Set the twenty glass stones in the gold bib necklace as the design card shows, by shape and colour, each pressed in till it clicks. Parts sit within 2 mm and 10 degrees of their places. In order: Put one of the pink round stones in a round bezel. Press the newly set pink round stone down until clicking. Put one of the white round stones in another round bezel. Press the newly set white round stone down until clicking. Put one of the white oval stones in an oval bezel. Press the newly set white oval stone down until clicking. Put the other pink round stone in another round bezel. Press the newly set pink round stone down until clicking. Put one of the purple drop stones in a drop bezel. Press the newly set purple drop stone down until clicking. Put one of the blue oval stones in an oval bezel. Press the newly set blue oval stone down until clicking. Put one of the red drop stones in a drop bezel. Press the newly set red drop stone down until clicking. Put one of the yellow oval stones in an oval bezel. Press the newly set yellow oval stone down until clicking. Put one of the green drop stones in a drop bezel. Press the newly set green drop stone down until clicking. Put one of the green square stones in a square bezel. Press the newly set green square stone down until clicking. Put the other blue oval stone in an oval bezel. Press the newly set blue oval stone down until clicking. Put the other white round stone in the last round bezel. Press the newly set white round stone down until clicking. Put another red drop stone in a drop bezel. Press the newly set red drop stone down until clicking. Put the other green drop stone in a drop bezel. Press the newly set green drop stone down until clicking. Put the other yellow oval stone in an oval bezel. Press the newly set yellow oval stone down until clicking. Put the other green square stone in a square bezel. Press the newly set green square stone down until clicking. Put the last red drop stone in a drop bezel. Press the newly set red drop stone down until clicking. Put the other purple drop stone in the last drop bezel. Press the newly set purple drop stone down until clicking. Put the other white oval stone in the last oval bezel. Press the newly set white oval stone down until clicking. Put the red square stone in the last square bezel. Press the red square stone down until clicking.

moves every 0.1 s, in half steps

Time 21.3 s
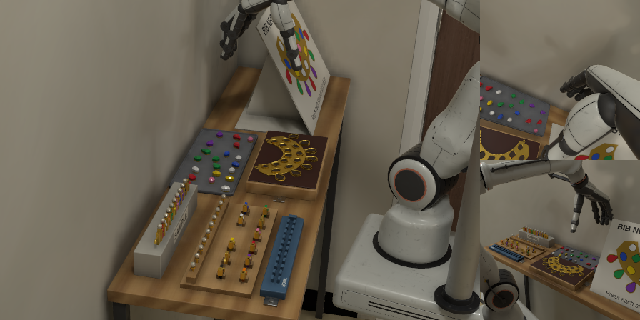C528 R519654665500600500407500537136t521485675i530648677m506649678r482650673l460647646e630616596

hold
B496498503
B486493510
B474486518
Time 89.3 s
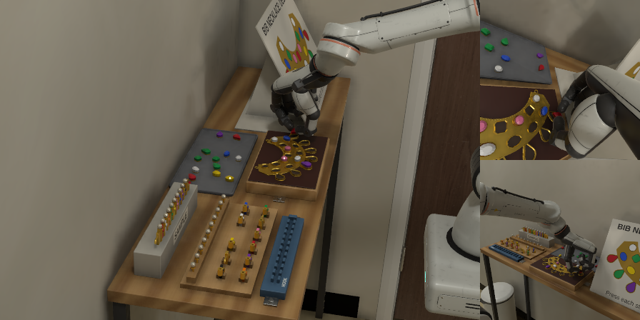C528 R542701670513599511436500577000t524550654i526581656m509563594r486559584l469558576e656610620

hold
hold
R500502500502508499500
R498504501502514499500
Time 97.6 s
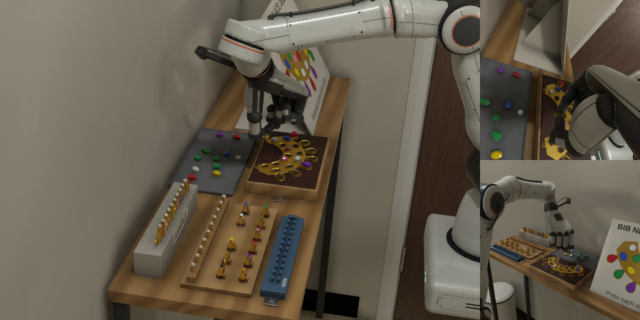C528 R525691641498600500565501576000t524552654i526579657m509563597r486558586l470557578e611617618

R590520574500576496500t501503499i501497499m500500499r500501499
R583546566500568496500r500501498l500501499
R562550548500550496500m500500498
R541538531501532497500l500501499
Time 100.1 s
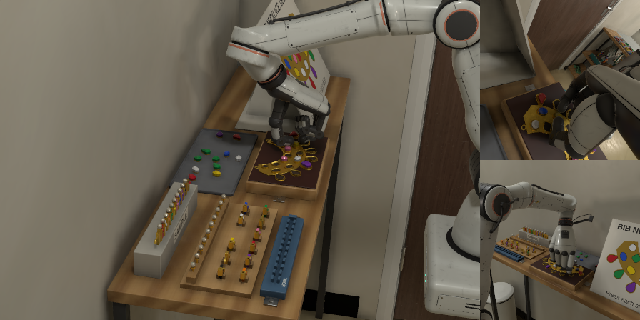C528 R541703654500600500593500537003t524548655i527583657m509563597r486559585l469557577e612617626

Rt500498500m500499506l501499505
Rm500500507l501499506
Rr500500503l501498504
Rm499500503r500500503l500500502
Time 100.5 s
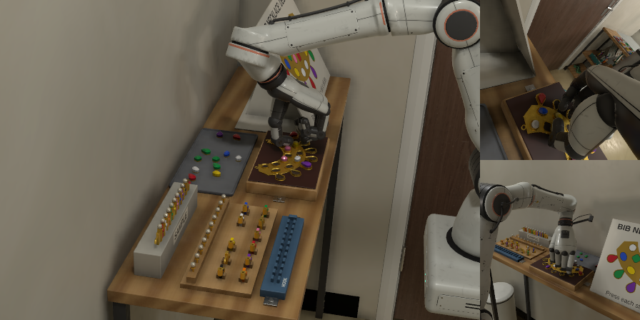C528 R541703654500600500593500537006t524547655i526587657m509562604r486558590l470555583e612617626

R502492499r500500503l500500501
R503484501502500499500r500500503
R508482503504500494500r500499502l501500501
R513488506504500488500
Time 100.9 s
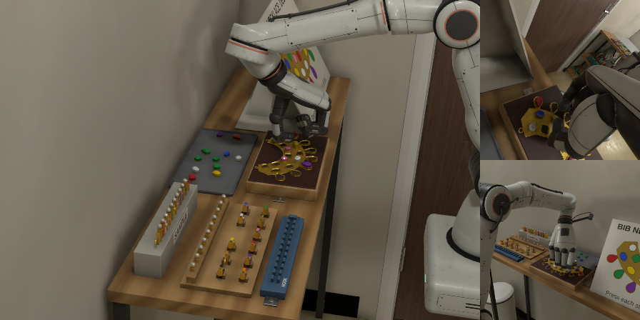C528 R542700655503600502593496537006t524547655i526587657m508561605r486558593l470556585e612617625

R515496505505500485500r500499501
R515504505507500484500
R510508503
R504512500
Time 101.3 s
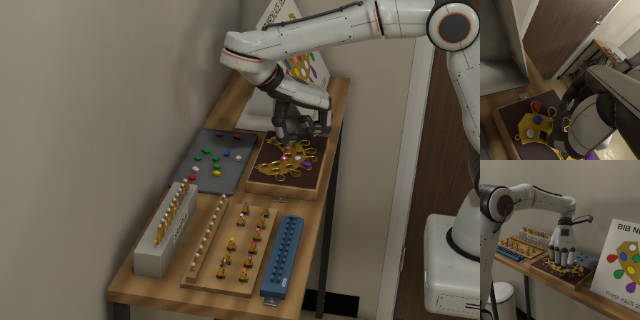C528 R545701656511599505592488536006t524547654i526587657m508561605r486557594l470556585e609618625

R502516499
R503520501
R505520502
R507520501t500498503
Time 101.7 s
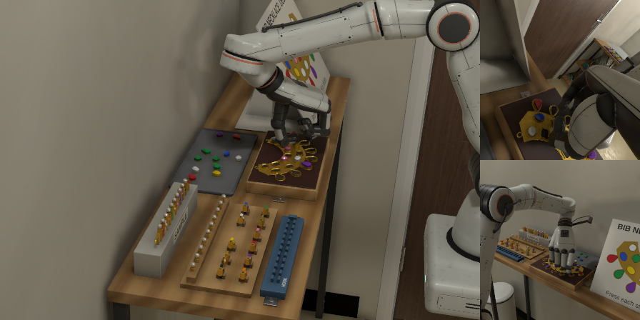C528 R544702656510599505592489536004t524548651i526587657m508561605r486557594l470556585e609618625

R507520501
Rt500497505
hold
Rt500496506
R507516501t500496507
R507504501t500495507
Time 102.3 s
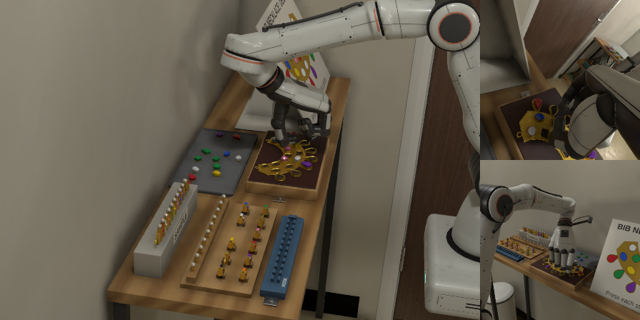C528 R544702655510599505592489536004t525549652i526587657m508561605r486557594l470556585e609618625

R505492502499500498500t500495508
R494488507495492509500t500495506
R477486512493478520500
R447484519496460517500
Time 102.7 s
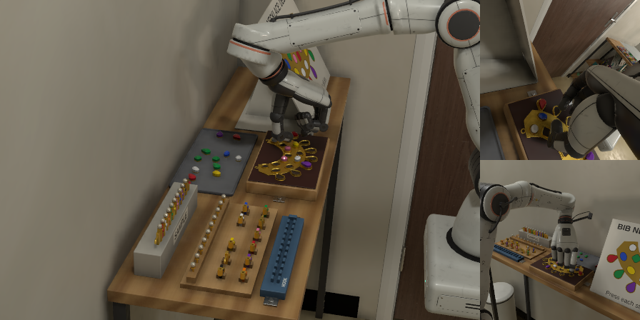C528 R540699657501600502588498547009t524544659i526587657m508561605r486557594l470556585e613616625

R418484522502442510500t500502497
R398494520507430508500t500503495
R393504513508424510500
R387516502507420512500
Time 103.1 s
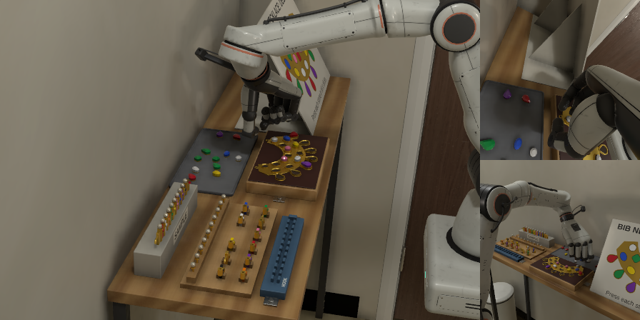C528 R517700661495600504552499586006t525546655i526587657m508561605r486557594l470556585e610617623

R389526493504422516500
R396534482502426514500
R411534478502436514500
R434526481501452513500
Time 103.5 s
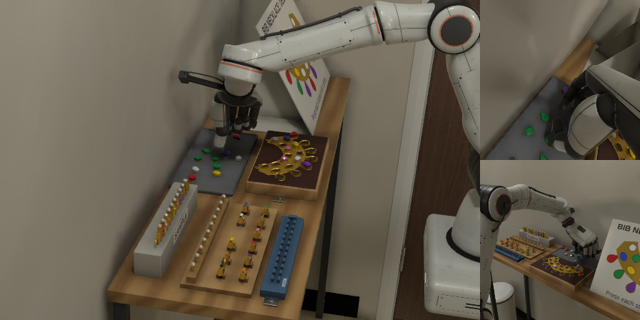C528 R495707658487599500502500600006t525546655i526587657m508561605r486557594l470556585e608618622

R462516487500470511500
R483506494
R497500499500496504500
hold
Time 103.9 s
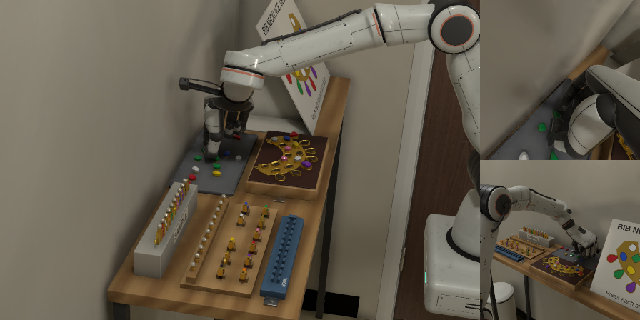C528 R491709657484599499493500600006t525546655i526587657m508561605r486557594l470556585e608618622

hold
R498504501t500502500i500497500
R498510501t500504500i500494500
hold
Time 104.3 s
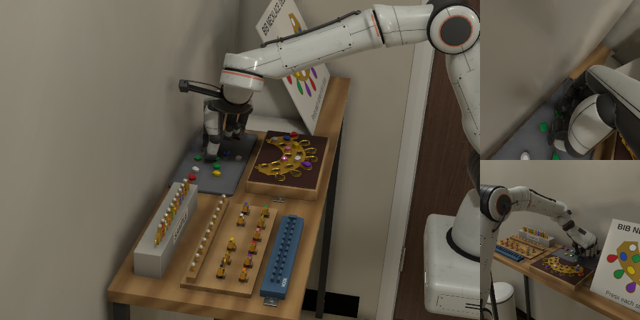C528 R491711657484599499493500600002t525549655i526583657m508561605r486557594l470556585e608618622

R501500502t500504500i501494499
Rt500499500i500499499
Rt500501499i500497498m500501499r500500498l500500498
Rm501500496r500500496l500500496
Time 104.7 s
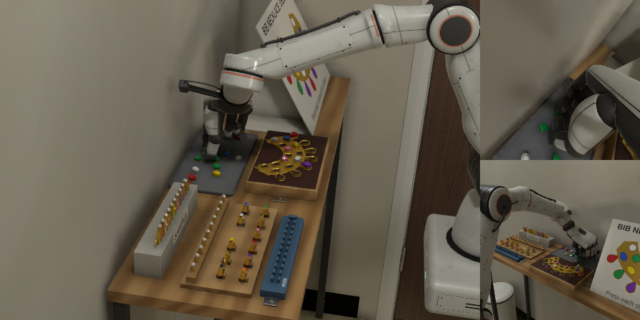C528 R491710657483599499493500600001t524550654i526581656m509562604r486557593l470556584e608618622

Rt500503499i500497499m501500495r500500496l501500496
Rm500500495r500500496l501501496
Rm500500495r500500496l501501496
R502498499m500500496r500501496
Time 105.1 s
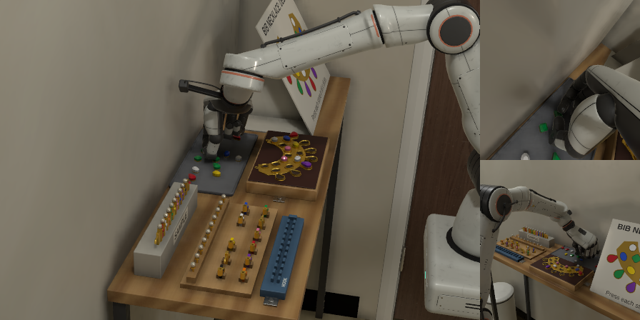C528 R491710657483599499493500600000t524550655i526581656m509562597r486557587l470557579e608618622

R504490500m500501496l500501497
R509478501500496500500r499501498
R527464504500488500500t501503499r499502498
R548456507498480501500m500500501r499501499
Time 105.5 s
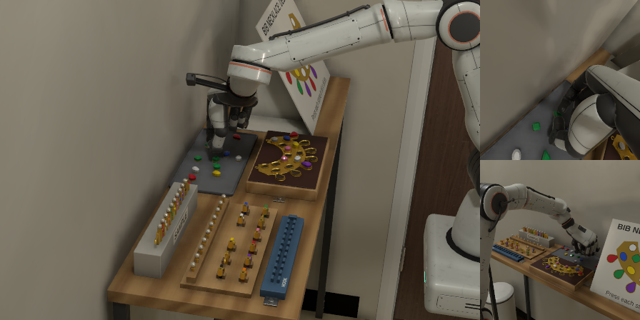C528 R495705657484599498487500599000t524550655i526580657m509563594r486558584l470558576e612616623

R575456509498468501500r500501500l500500501
R592462508500460500500t500502499r500500501
R603472510500456500500m500500501
R606486511500454500500
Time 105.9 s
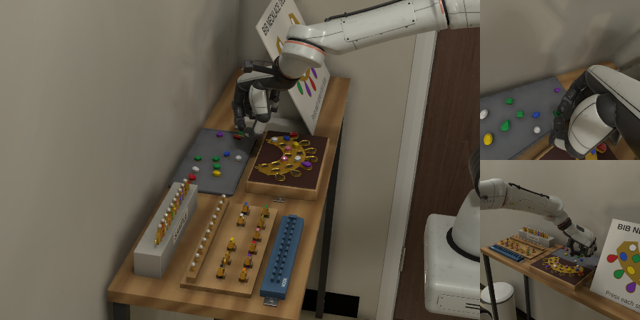C528 R515698659485599493456499590000t524550655i526581657m509562596r486559585l469558577e639610622

R604494512499456498500t500503498i500497499
R590496509497462499500m500500499r500501499l501500499
R581498508497466499500
R575500509499468498500t501503499
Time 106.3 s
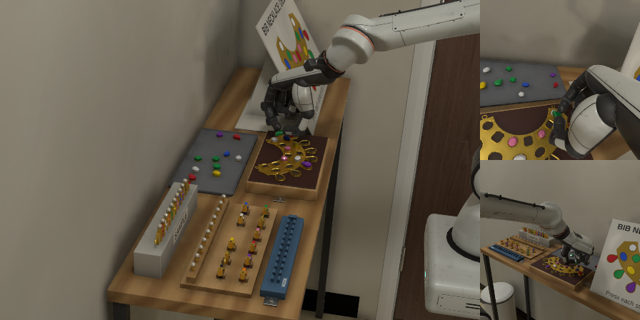C528 R535698660487598488432500573000t524551654i526581657m509562595r486559585l469558577e663611617

R570500508499470498500
R562500505499472498500
R543506504499480498500
R522512502499490498500
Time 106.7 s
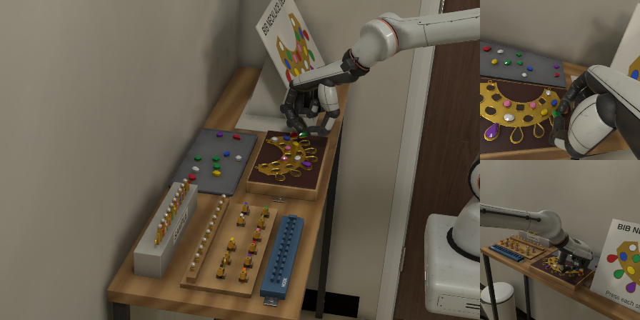C528 R546699661489598486420499560000t525551654i526580657m509562595r486559584l469558576e673614608

R507514501
R503512501
R500506500499500498500t500502499
R500502500
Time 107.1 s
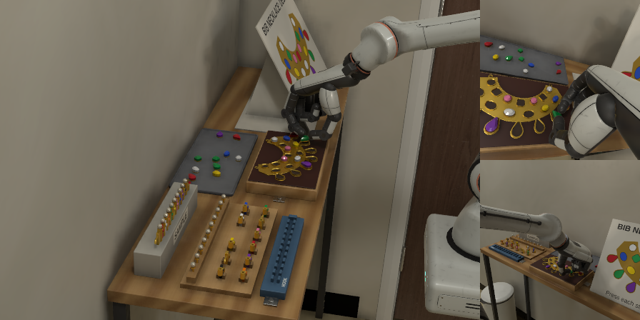C528 R547701661490598486419500559000t525551654i526580657m509562595r486559584l469558576e672614608

Rm500500501r500500501l501500501
hold
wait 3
R497500499
hold
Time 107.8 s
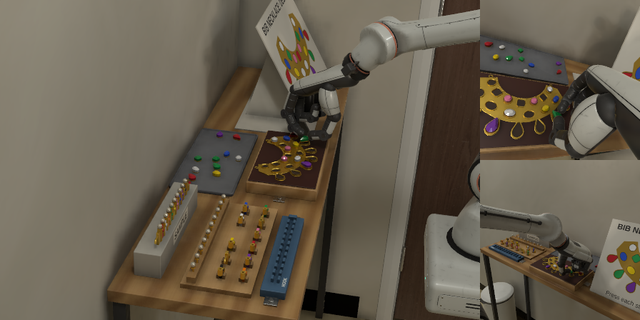C528 R546701661490599486419500559000t525550654i526580657m509562596r486559586l470558577e672614608

hold
R501500502500502500500
R501502504500508500500
R501504504500512500500
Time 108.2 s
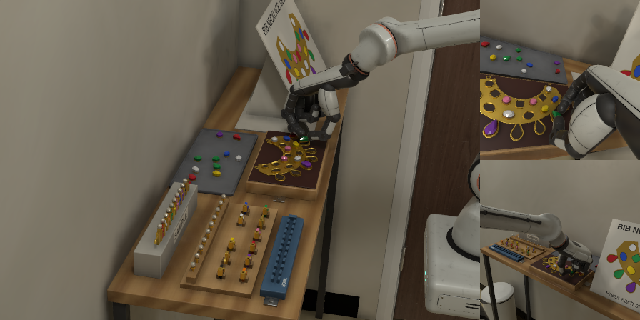C528 R546701661490598486422500562000t525550654i526580657m509562596r486559586l470558577e672614609

R501504502500510500500
R502506499
hold
R501502502
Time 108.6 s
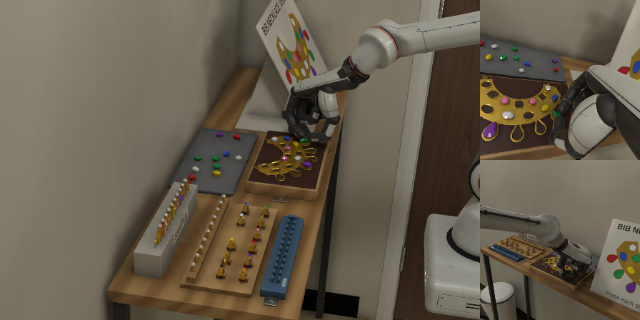C528 R547702661489598487424500565000t525550654i526580657m509562596r486559586l470558577e672614609

hold
R500502500
hold
R500500500
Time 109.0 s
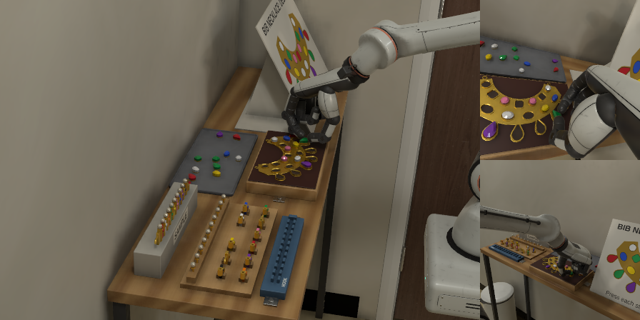C528 R547702661489599487424500565000t525550654i526580657m509562596r486559586l470558577e672614609

Rt500502499i500498499m500500501
Rt500501500i500499500
Rt500499500i500501500m500500499
Rt500498500i500502500m500500499
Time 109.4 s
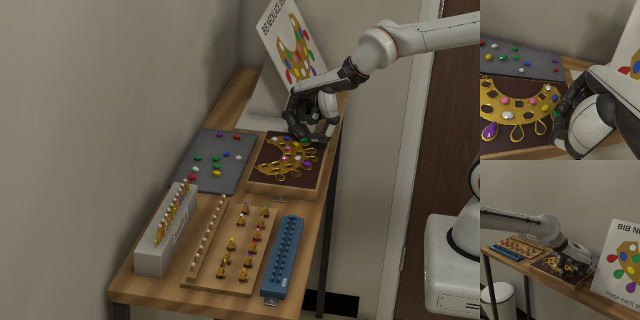C528 R547702661489599487424500564000t524550654i526581657m510562596r486559586l470558577e672614609

Rt500497500i500503500
Rt500496500i499506500m500500503r500499503l500499502
Rt500498500r500498504
Rr500498505l500500504
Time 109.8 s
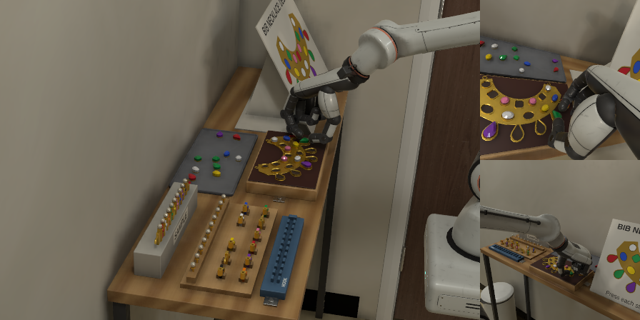C528 R547703661489599487424500564006t524546654i525586657m510562598r486558589l469557579e672614609

Ri500501500m499500503r500500503l500500502
R500494500m499500503r500500503l500500502
R500486500502500499500m500500503l500499502
R494484502513500499500m500500503
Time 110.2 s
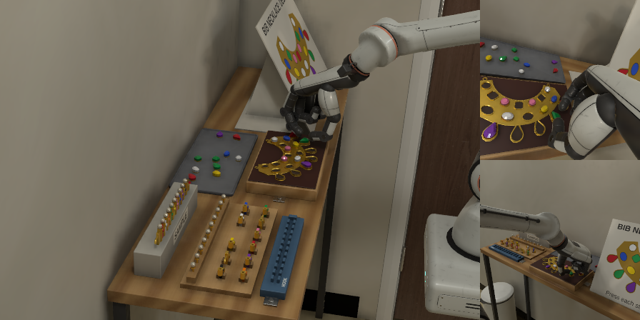C528 R546701661490599489424499565007t524546654i525587657m509562601r486557592l469556582e673614609

R487490505523502499500m500500503r500500501
R483496507527502498500m500500503r500500501l501499502
R484500504525500498500m500500503
R490506502515500500500
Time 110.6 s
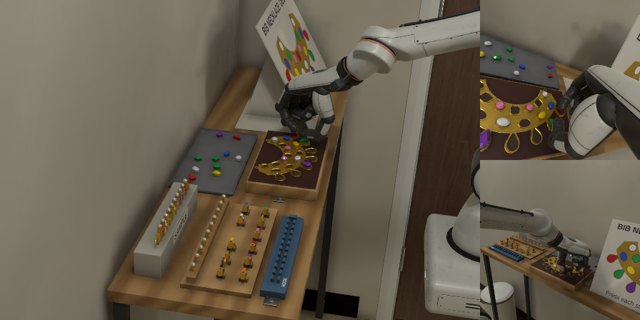C528 R543700664491599507424488564006t524547654i525587657m509562605r486557593l470555584e674614613

R498512501
R500516500
R501520502t500500501
R501522502t500499502
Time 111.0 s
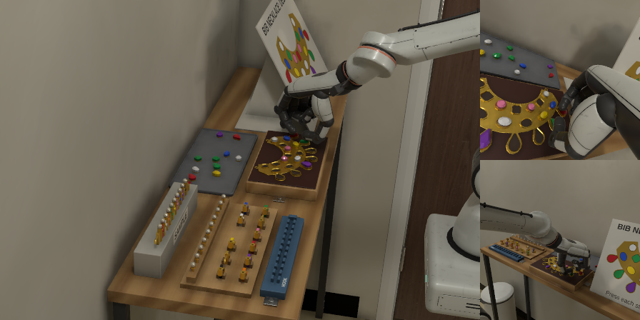C528 R543702664490599508424488564004t524548652i525587657m509562605r486557593l470555585e673614614

R501522502
Rt501497505
R501520504501500497500
R501520504
Rt501495506
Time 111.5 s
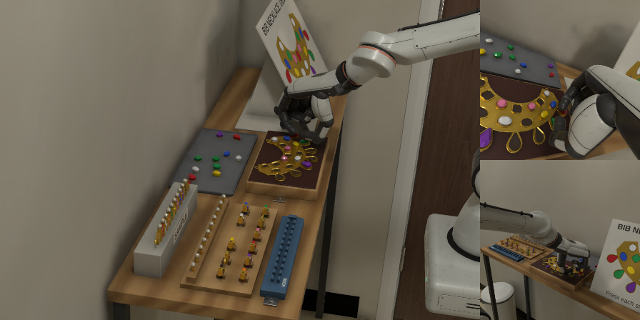C528 R543702663491599508424488564003t524549652i525587657m509562605r486557593l470555585e673614614

R501518502t501495507
R501506504t501494507
R499494503499500498500t502493507
R485490500492502490500
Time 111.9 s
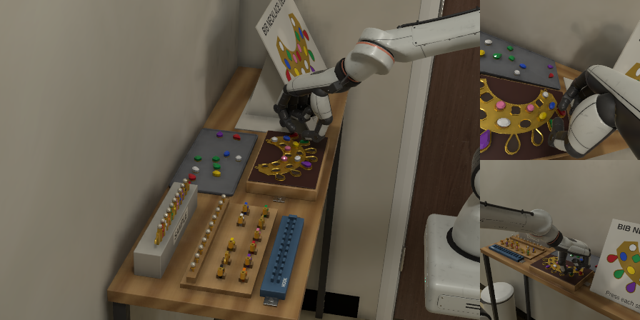C528 R543700663493600506424491564007t525546657i525587657m509562605r486557593l470555585e673614614

R465488493486504482500t501494503
R434488481490504487500t500499499
R411488471496504495500t499503497
R397494464500506500500t499504496
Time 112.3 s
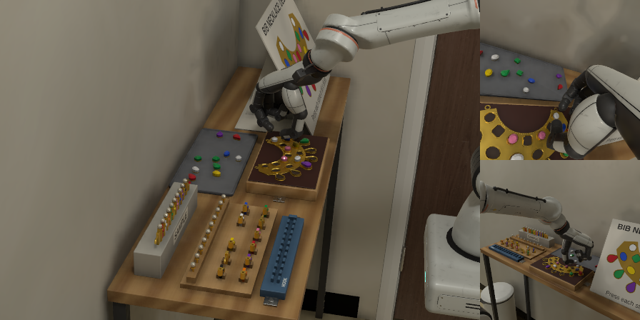C528 R527698658501600500426501567009t525544657i525587657m509562605r486557593l470555585e656610619

R393504463501506502500
R390520462499506503500r499500501
R395532465499506503500
R410538469
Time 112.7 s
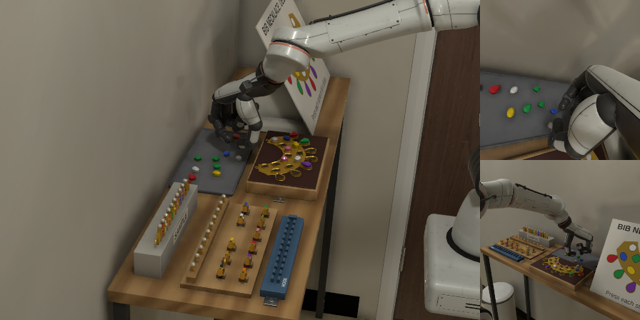C528 R503703650502600500429501571006t525547655i525587657m509562605r486557594l470555585e632611623

R435536477500502504500
R465526488500502504500
R488518496
hold
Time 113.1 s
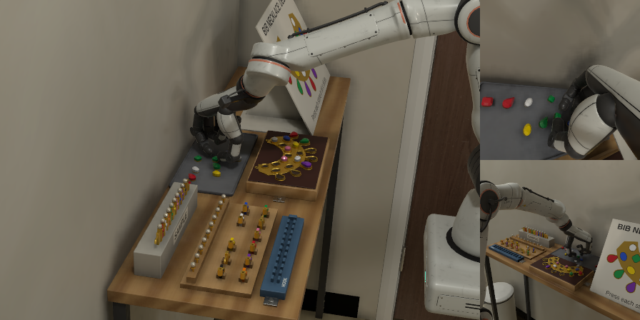C528 R496709648501600500430501572006t525547655i525587657m509562605r486557594l470555585e621613623

hold
hold
hold
hold
R503498503
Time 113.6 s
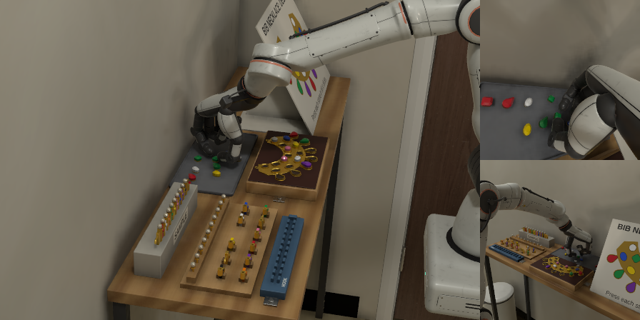C528 R496709648501600500430500572006t525547655i525587657m509562605r486557594l470555585e621613623

hold
hold
hold
R500504500t500504500i501495500
R500510500
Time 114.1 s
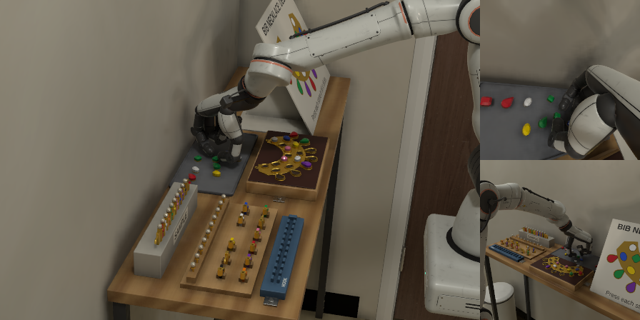C528 R496709648500600500430500572005t525547655i525586657m509562605r486557594l470555585e621613623

Rt500504500i501495500
Rt500503500i500495500
Rt500503500i500495500
Rt500499499i500499499
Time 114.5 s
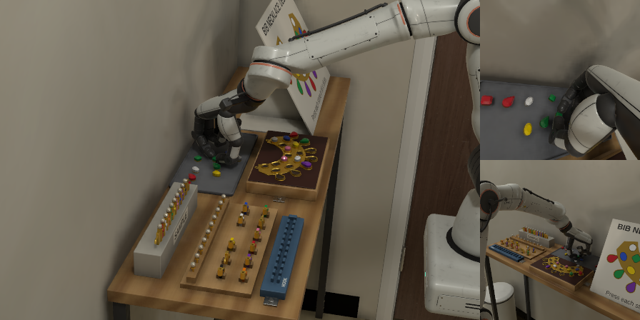C528 R496710648500600500430500571000t525551655i526581658m509562605r486557594l470555585e621613623

Rt500501498i500498498m500500498r500500498l500500498
Ri500497497m500499495r500500496l501500496
Rt500503499i500497499r500500496
Rm500500495r500500496l501501496
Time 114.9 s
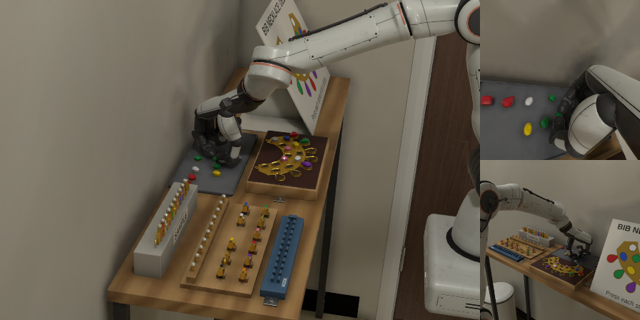C528 R496710648500600500430500572000t524550654i526580656m509561601r486557591l470555582e621613623

Rm500500496r500500496l501501496
R503490501m500500496r500501496
R505480502500496500500m500501496r500501497l500501497
R519464505500482500500
